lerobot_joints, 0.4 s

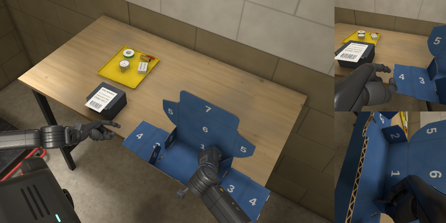R joints 66 33 -80 101 20 -62 13, 572 -101 903, 53 -39 -75, 61 79 2, 0, tips 11 38 124, 25 49 124, 5 50 123, -10 43 56, -22 42 51. L joints 26 79 -44 126 34 -35 104, 441 265 931, 27 -62 -74, -91 -41 1, 0, tips 32 -65 108, 28 -109 122, 6 -38 76, -10 -38 59, -22 -37 55. Torso joints 305. Base. Camera 5 -254 1870, 54 35 -77, 54 -84 0
{"right_j1.pos": 65.8, "right_j2.pos": 33.0, "right_j3.pos": -79.6, "right_j4.pos": 101.4, "right_j5.pos": 19.7, "right_j6.pos": -62.3, "right_j7.pos": 12.7, "right_grip.pos": 0, "right_thumb_x.pos": 11.4, "right_thumb_y.pos": 38.0, "right_thumb_z.pos": 123.6, "right_index_x.pos": 24.9, "right_index_y.pos": 48.9, "right_index_z.pos": 124.3, "right_middle_x.pos": 4.9, "right_middle_y.pos": 50.0, "right_middle_z.pos": 123.3, "right_ring_x.pos": -10.1, "right_ring_y.pos": 43.4, "right_ring_z.pos": 55.6, "right_little_x.pos": -21.8, "right_little_y.pos": 41.8, "right_little_z.pos": 50.8, "left_j1.pos": 26.0, "left_j2.pos": 79.3, "left_j3.pos": -43.9, "left_j4.pos": 125.6, "left_j5.pos": 34.4, "left_j6.pos": -35.2, "left_j7.pos": 103.7, "left_grip.pos": 0, "left_thumb_x.pos": 31.6, "left_thumb_y.pos": -65.3, "left_thumb_z.pos": 108.1, "left_index_x.pos": 27.6, "left_index_y.pos": -109.0, "left_index_z.pos": 122.4, "left_middle_x.pos": 5.6, "left_middle_y.pos": -37.6, "left_middle_z.pos": 76.4, "left_ring_x.pos": -10.2, "left_ring_y.pos": -37.7, "left_ring_z.pos": 59.5, "left_little_x.pos": -21.8, "left_little_y.pos": -37.4, "left_little_z.pos": 54.8, "t1.pos": 304.7, "forward.pos": 0.0, "left.pos": 0.0, "turn_left.pos": 0.0}

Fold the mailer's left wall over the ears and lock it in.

{"right_j1.pos": 65.2, "right_j2.pos": 32.8, "right_j3.pos": -80.2, "right_j4.pos": 100.0, "right_j5.pos": 20.0, "right_j6.pos": -61.5, "right_j7.pos": 12.4, "right_grip.pos": 0, "right_thumb_x.pos": 20.0, "right_thumb_y.pos": 72.6, "right_thumb_z.pos": 105.7, "right_index_x.pos": 19.4, "right_index_y.pos": 35.2, "right_index_z.pos": 117.9, "right_middle_x.pos": 5.0, "right_middle_y.pos": 37.4, "right_middle_z.pos": 115.9, "right_ring_x.pos": -10.2, "right_ring_y.pos": 43.7, "right_ring_z.pos": 55.4, "right_little_x.pos": -21.0, "right_little_y.pos": 41.0, "right_little_z.pos": 51.4, "left_j1.pos": 26.2, "left_j2.pos": 79.2, "left_j3.pos": -44.0, "left_j4.pos": 125.5, "left_j5.pos": 34.7, "left_j6.pos": -35.3, "left_j7.pos": 103.4, "left_grip.pos": 100, "left_thumb_x.pos": 15.2, "left_thumb_y.pos": 11.9, "left_thumb_z.pos": 123.2, "left_index_x.pos": 23.9, "left_index_y.pos": -106.1, "left_index_z.pos": 123.9, "left_middle_x.pos": 6.4, "left_middle_y.pos": -105.3, "left_middle_z.pos": 125.4, "left_ring_x.pos": -10.2, "left_ring_y.pos": -40.0, "left_ring_z.pos": 65.0, "left_little_x.pos": -20.7, "left_little_y.pos": -38.4, "left_little_z.pos": 57.8, "t1.pos": 304.1, "forward.pos": -0.1, "left.pos": 0.1, "turn_left.pos": 0.0}
